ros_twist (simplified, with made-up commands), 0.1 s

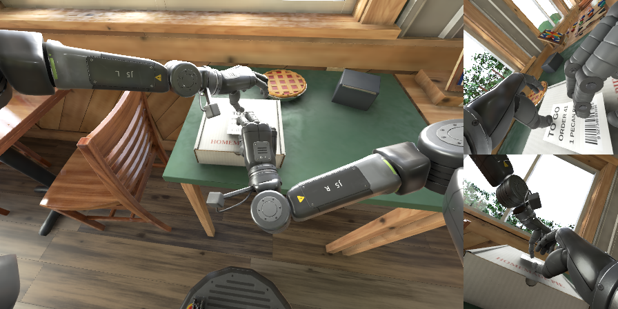R 498 34 98, 82 30 -49, 51 0 86, 23, tips 15 25 125, 24 63 125, 7 64 125, -10 40 66, -22 39 59. L 616 15 99, 35 -34 -87, -43 77 -47, 62, tips 15 -8 124, 23 -85 125, 6 -85 125, -10 -40 66, -21 -39 59. Base. Camera 164 11 441, 59 9 -80, 12 -99 -2

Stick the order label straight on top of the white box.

right_twist: {linear: {x: -0.054, y: -0.004, z: 0.003}, angular: {x: -0.24, y: 0.10, z: 0.44}}
right_gripper: {position: 0.019}
right_thumb: {thumb_x: 0.000, thumb_y: 0.000, thumb_z: 0.000}
right_index: {index_x: 0.000, index_y: 0.000, index_z: 0.000}
right_middle: {middle_x: 0.000, middle_y: 0.000, middle_z: 0.000}
right_ring: {ring_x: 0.000, ring_y: 0.000, ring_z: 0.000}
right_little: {little_x: 0.000, little_y: 0.000, little_z: 0.000}
left_twist: {linear: {x: 0.000, y: 0.000, z: 0.000}, angular: {x: 0.00, y: 0.00, z: 0.00}}
left_gripper: {position: 0.066}
left_thumb: {thumb_x: 0.000, thumb_y: 0.000, thumb_z: 0.000}
left_index: {index_x: 0.000, index_y: 0.000, index_z: 0.000}
left_middle: {middle_x: 0.000, middle_y: 0.000, middle_z: 0.000}
left_ring: {ring_x: 0.000, ring_y: 0.000, ring_z: 0.000}
left_little: {little_x: 0.000, little_y: 0.000, little_z: 0.000}
cmd_vel: {linear: {x: 0.000, y: 0.000}, angular: {z: 0.00}}
